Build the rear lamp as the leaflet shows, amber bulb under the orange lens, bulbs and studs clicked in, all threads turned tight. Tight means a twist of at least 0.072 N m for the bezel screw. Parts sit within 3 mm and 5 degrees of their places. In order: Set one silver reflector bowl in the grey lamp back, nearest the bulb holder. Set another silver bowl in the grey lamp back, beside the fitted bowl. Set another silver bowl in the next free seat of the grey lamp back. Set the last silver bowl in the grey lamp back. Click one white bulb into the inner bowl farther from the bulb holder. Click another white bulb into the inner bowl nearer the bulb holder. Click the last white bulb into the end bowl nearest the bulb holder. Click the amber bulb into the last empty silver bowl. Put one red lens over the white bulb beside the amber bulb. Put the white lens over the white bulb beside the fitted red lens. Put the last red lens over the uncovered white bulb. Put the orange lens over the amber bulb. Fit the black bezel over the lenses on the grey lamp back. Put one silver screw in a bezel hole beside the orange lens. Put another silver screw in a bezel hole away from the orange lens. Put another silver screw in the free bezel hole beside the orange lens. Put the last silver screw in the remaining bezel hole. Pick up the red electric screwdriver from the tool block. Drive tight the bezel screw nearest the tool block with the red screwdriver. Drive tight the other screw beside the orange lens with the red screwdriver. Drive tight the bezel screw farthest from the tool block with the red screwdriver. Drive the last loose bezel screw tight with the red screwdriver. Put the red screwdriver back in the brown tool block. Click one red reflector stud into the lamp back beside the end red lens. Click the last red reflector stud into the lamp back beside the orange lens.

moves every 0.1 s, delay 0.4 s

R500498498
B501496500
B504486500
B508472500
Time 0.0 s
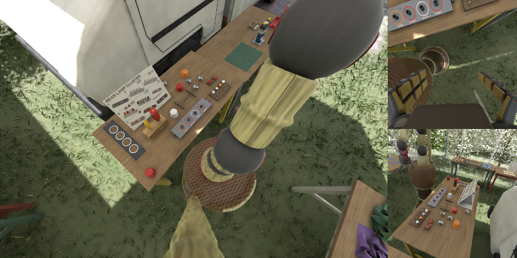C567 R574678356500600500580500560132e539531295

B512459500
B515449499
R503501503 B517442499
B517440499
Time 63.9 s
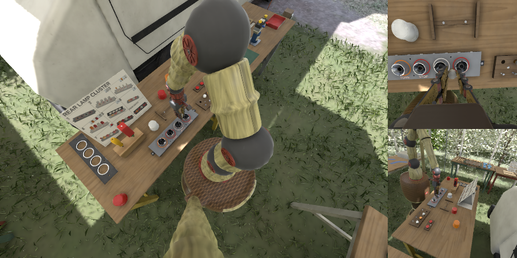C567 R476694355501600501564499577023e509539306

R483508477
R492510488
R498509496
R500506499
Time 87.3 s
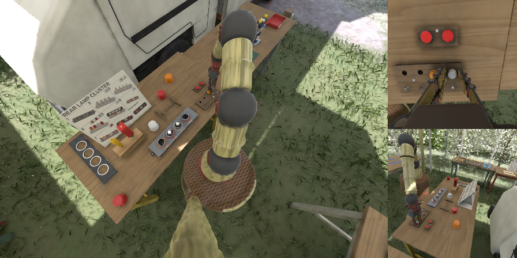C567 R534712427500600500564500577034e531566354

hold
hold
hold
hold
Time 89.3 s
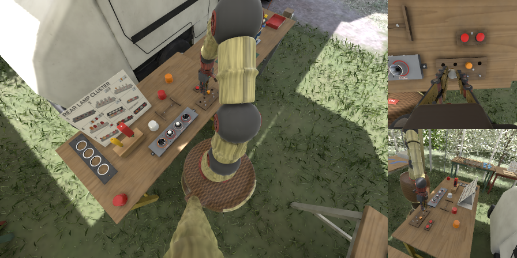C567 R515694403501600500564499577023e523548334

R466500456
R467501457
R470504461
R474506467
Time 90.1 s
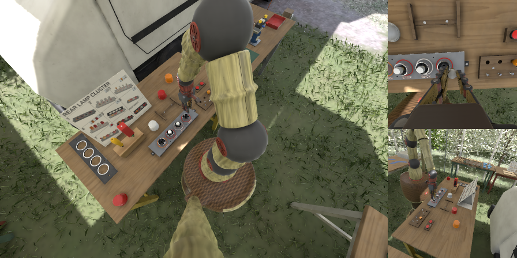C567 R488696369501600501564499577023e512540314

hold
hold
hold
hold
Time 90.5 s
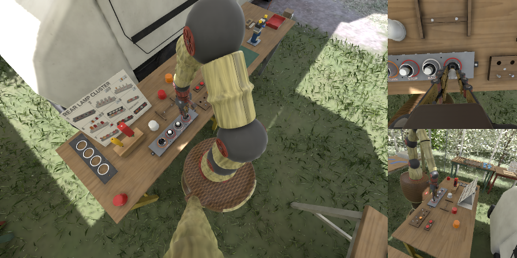C567 R484700364500600500564500577023e509541314

hold
R502499501
hold
hold
hold
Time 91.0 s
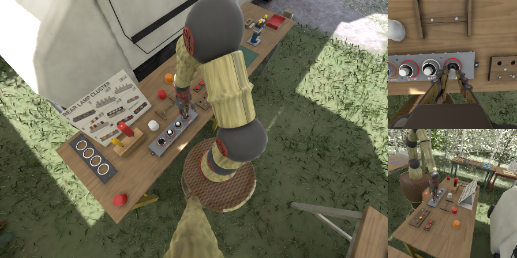C567 R484700364500600500564500577023e508542315

hold
hold
hold
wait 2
R501506499
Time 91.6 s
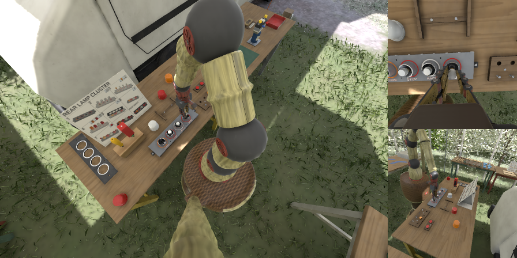C567 R484700364500600500564500577023e508542315

R500513500
R500515500
R500511500
R501508499
R501506499
R501503499
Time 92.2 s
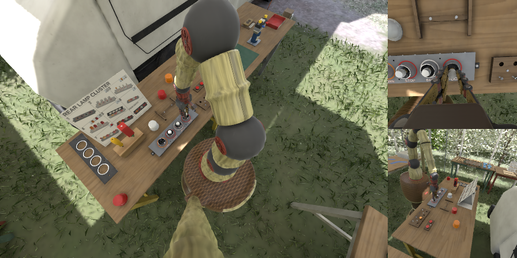C567 R484704365500600500564500577023e507543317

hold
R501500499
hold
R501500499
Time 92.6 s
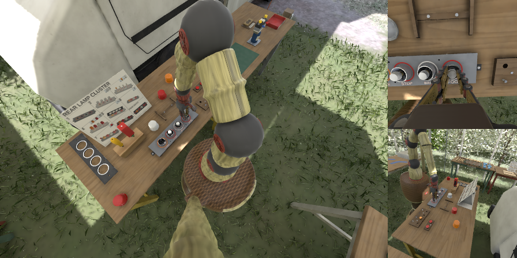C567 R484708365500600500564500577023e506546320

R501504499
R501507499
R501510499
R501513499
R501513500
R501512500
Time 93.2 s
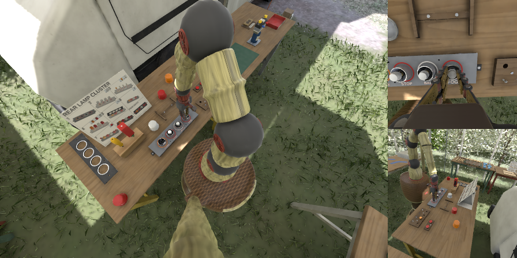C567 R484708365500600500564500577023e506546321

R501508499
R501503499
R501499499
R501497499
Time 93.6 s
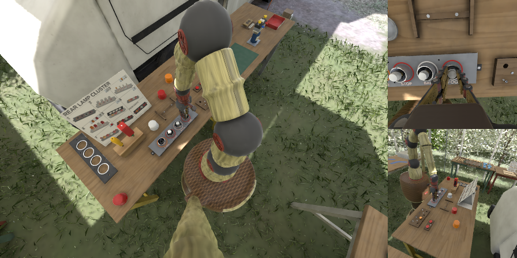C567 R483708366500600500564500577023e504547323

R501496499
hold
hold
R501496500500500500511
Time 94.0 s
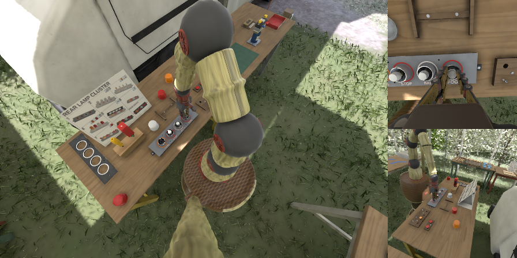C567 R484708365500600500564500577023e505546321

hold
hold
hold
hold
hold
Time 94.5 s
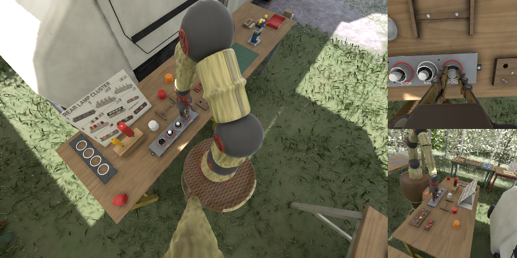C567 R484708364500600501564500577023e506546320

hold
hold
R501488499
R503478501
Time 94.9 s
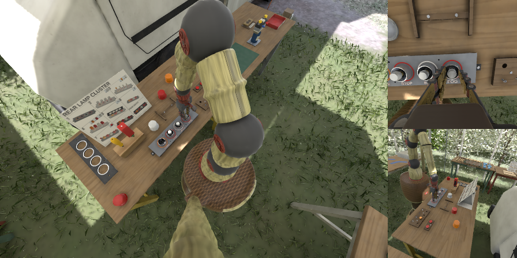C567 R484707365500600500564500577034e506546320

R510474512
R520479523500500500503
R529486535
R534492543
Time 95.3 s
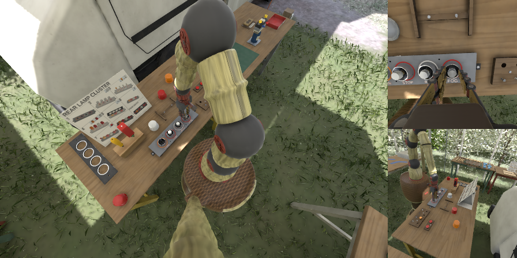C567 R484705364500600500564500577034e507545319

R537496546
R538497546500500499503
R538498545
R537499544
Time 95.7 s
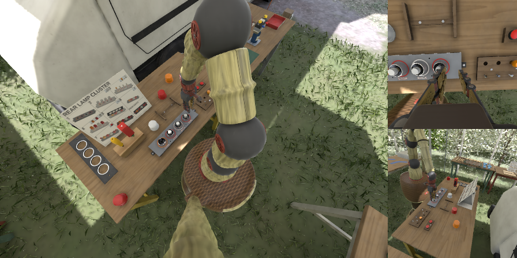C567 R493697376499600500564500577034e512542318

R537500544
R536501544
R533503541
R529505536
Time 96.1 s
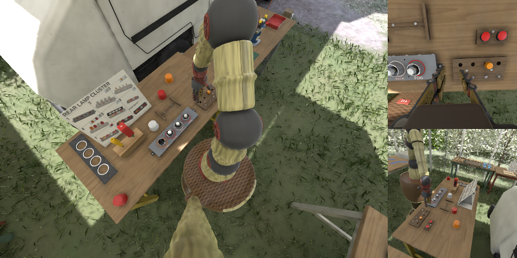C567 R508697394499600499564501577037e518545328

R520508524
R511510513
R503508504
R500505500
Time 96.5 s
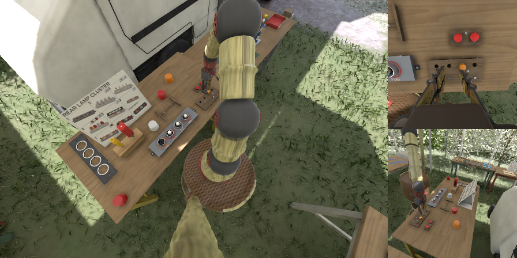C567 R522698412499600499564501577037e525552339

hold
R500500498
hold
hold
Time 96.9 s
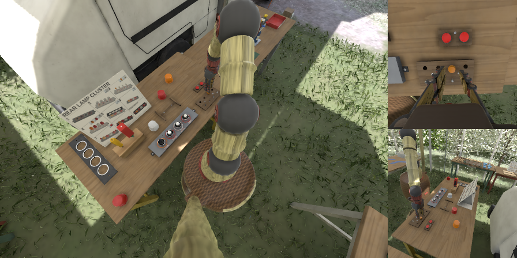C567 R527702418500600500564500577037e527557345

hold
hold
R499498498
hold
R499497498
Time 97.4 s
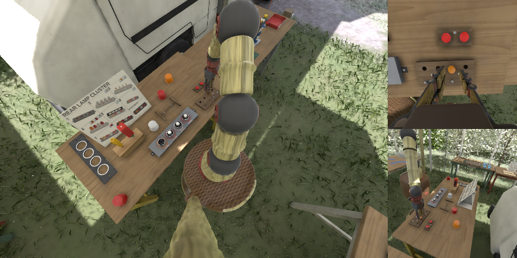C567 R527703418500600500564500577037e527557345

hold
hold
hold
hold
hold
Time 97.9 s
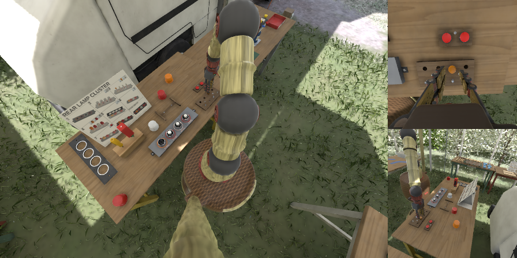C567 R526702417500600500564500577037e527557345

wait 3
R500507498
R500515499
R500517499
R500513500
R500509498
R500507498
R500503498
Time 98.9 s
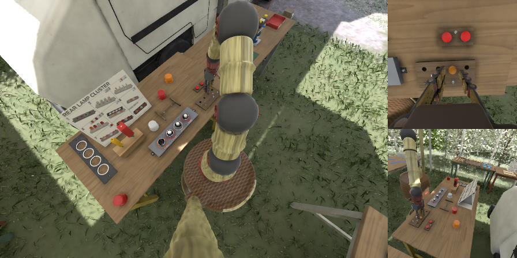C567 R526706417500600500564500577037e527559347

hold
hold
R500498499500500500463
hold
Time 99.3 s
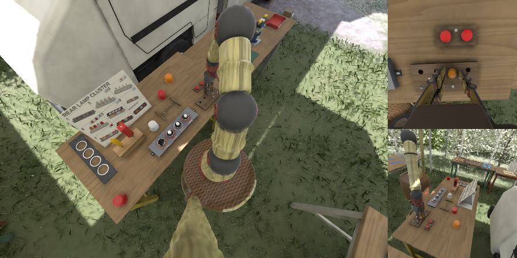C567 R526711417500600500564500577037e527562349

hold
hold
hold
hold
hold
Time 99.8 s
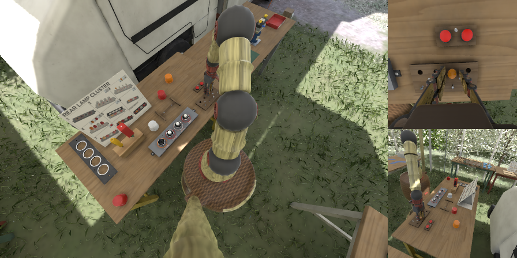C567 R526712417500600500564500577037e527562349

hold
hold
hold
hold
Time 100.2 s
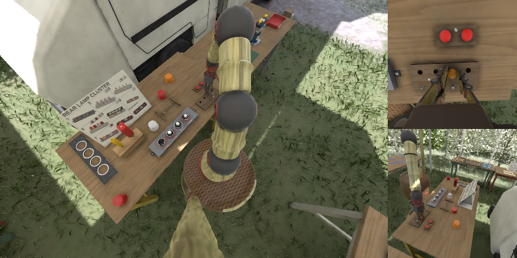C567 R526711417500600500564500577024e527562349

hold
R500491498
R499482498
R496471495
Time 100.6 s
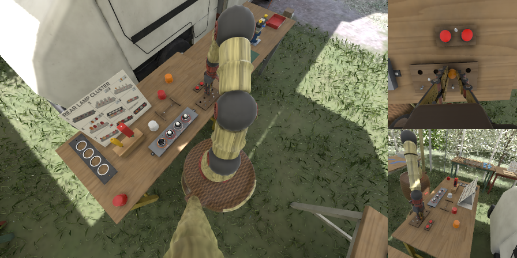C567 R526711417500600500564500577023e527562349

R492464489
R483463478
R474468467
R468478459
R466486456
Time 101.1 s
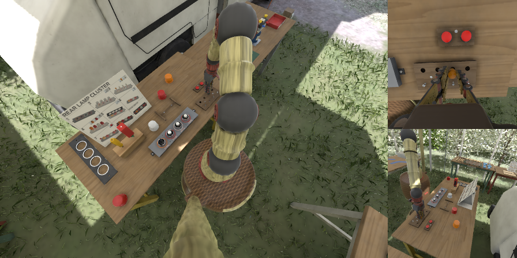C567 R526706416500600500564500577023e527558346

R465494455
R465497456
R464499455499500501500
R464499454
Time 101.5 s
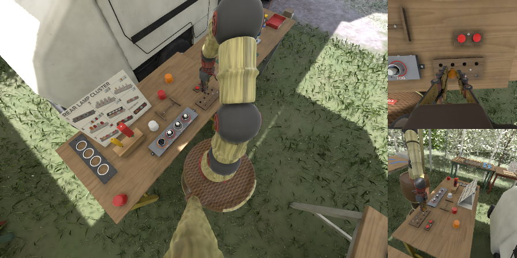C567 R516693405501600501564499577023e522547332

R464499454
R464499454
R464499454
R465499455
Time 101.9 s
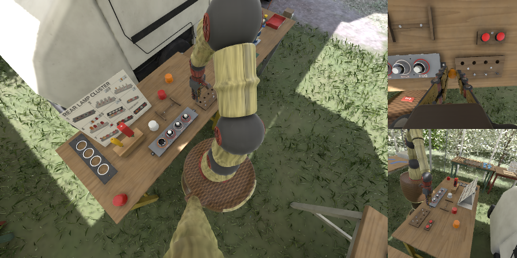C567 R502691387501600501564499577023e517542321

R465499455
R465500455
R465500455
R465499455
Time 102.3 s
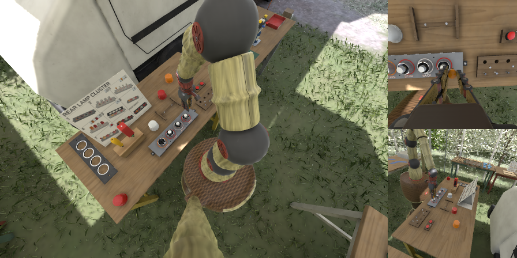C567 R487691369501600501564499577023e512538310

R464499456
R465500455
R465502456
R466504456
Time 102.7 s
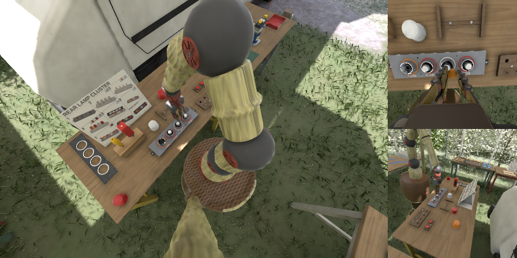C567 R472691351501600501564499577023e508537302

R469508461
R474512467
R484514479
R493514490
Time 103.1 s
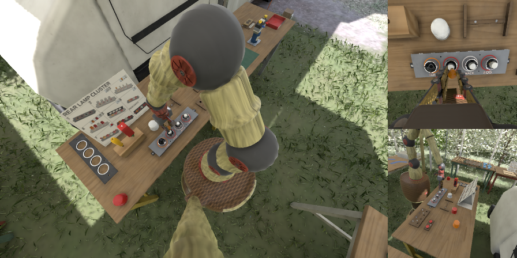C567 R457692332501600501564499577023e503536295

R499511497
R500506500
R501502500
hold
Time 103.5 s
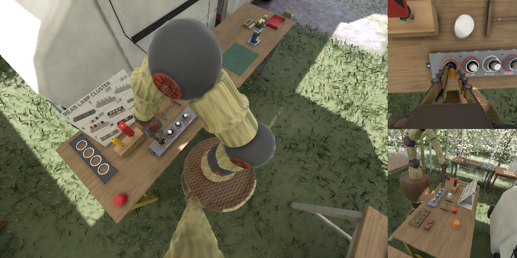C567 R447696319501600501564499577023e496539293

hold
hold
hold
hold
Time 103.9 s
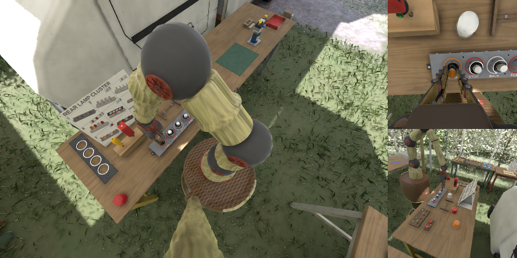C567 R446700318500600500564500577023e493540294

R502499501
R503499501
hold
hold
R501498500
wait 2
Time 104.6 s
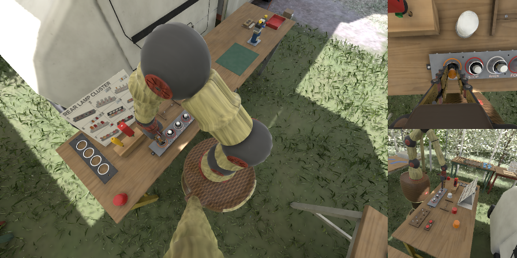C567 R446700319500600500564500577023e493540294

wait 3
R501506500
R501512500
R501514500
R501511500
R502508499
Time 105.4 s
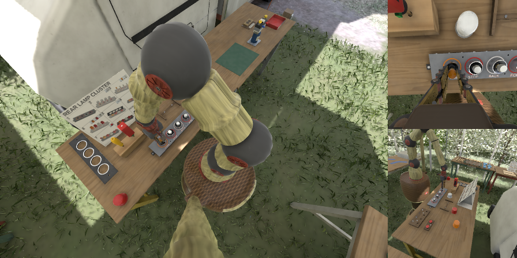C567 R446700319500600500564500577023e493540294

R502506499
R502503500
hold
hold
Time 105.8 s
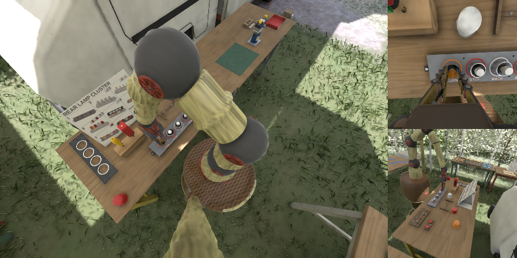C567 R446706319500600500564500577023e489543296

hold
R501504500
R501508500
R502510500
